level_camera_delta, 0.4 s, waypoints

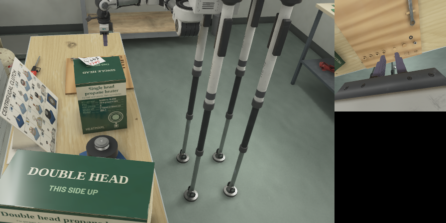R -297 848 1603, 1 100 0, -14 0 99, 26. Base. Camera 1035, 4 64 77, 100 -6 0

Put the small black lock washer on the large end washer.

R488615605501505500500 B500500500
